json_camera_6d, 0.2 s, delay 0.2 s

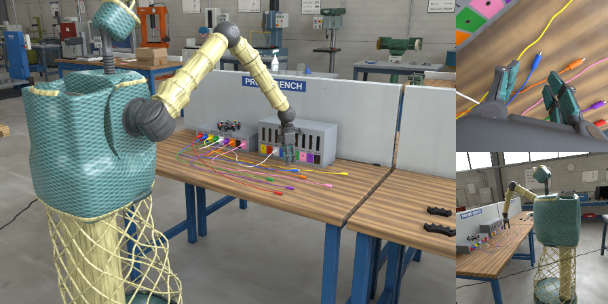R 306 35 2088, 10 94 32, 8 31 -95, 56. Base. Camera 774, -2 -95 -32
{"arm": {"position": [0.306, 0.035, 2.088], "rotation": [0.992, -0.121, 0.041, 0.077, 0.310, -0.948], "gripper": 0.056}, "base": [0.000, 0.000, 0.000]}

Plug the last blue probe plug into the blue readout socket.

{"arm": {"position": [0.307, 0.059, 2.097], "rotation": [0.995, -0.087, -0.057, -0.027, 0.313, -0.949], "gripper": 0.026}, "base": [0.000, 0.000, 0.000]}
